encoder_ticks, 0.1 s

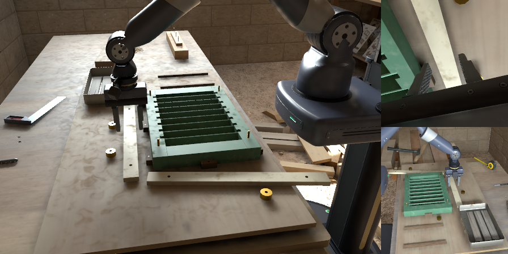R joints 1 61 66 0 53 -93, 615 -14 65, -1 0 -100, 100 2 -1, 52. Torso joints 519. Base. Camera 564 835 520, -13 -87 -48, -99 15 0
2065,2746,2795,2047,2654,995,52,519,0,0,2048

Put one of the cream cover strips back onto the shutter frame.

2065,2749,2795,2048,2651,994,52,519,0,0,2048
